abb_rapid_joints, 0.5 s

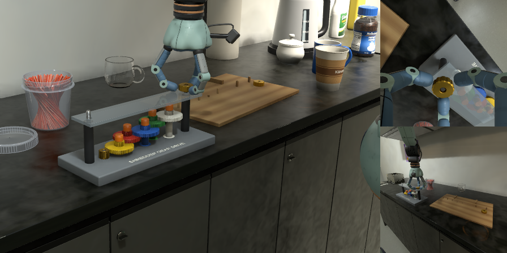R joints -38 26 112 -8 36 -67, 345 279 106, 0 0 -100, -36 93 0, 34, tips 0 -25 132, 22 12 133, -22 12 133. Torso joints 274. Base. Camera -505 1048 447, 69 -64 -34, -67 -74 3
MoveAbsJ [-37.6,25.8,112.3,-8.2,35.5,-66.8], vmax, fine, tool0;
g_MoveTo 33.9;
Set_thumb [0.0,-25.1,132.4];
Set_index [21.7,11.9,132.7];
Set_middle [-21.7,12.4,132.6];
Set_torso [274.3];
Set_base [0.0,0.0,0.0];

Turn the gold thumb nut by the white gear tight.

MoveAbsJ [-37.5,25.7,112.3,-7.8,35.5,-135.4], vmax, fine, tool0;
g_MoveTo 34.1;
Set_thumb [0.0,-25.0,132.4];
Set_index [21.9,11.9,132.7];
Set_middle [-21.7,12.3,132.3];
Set_base [0.0,0.1,0.0];
